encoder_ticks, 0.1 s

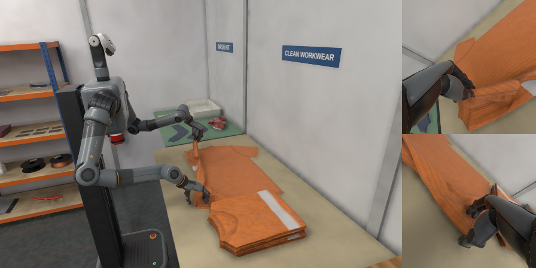R joints -24 35 -17 112 9 -41 25, 421 -311 24, 4 0 -100, 100 5 4, 58, tips 17 9 123, 27 84 125, 6 84 125, -16 84 121. L joints 7 16 -25 110 2 -84 33, 525 160 138, -14 -1 -99, -99 -5 14, 0, tips 15 -39 124, 24 -52 125, 6 -52 125, -13 -48 121. Torso joints 781. Base. Camera 269 -1311 791, 18 91 -38, 97 -21 -6
1773,2441,1855,3327,2145,1583,2329,58,17,9,123,27,84,125,6,84,125,-16,84,121,2127,2226,1768,3297,2074,1089,2424,0,15,-39,124,24,-52,125,6,-52,125,-13,-48,121,781,0,0,2048

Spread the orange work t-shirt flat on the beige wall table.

1777,2439,1854,3322,2145,1585,2329,59,17,9,123,27,84,125,6,84,125,-16,84,121,2128,2226,1768,3297,2074,1089,2424,0,23,-81,101,22,-28,113,6,-39,118,-12,-48,121,781,0,0,2048
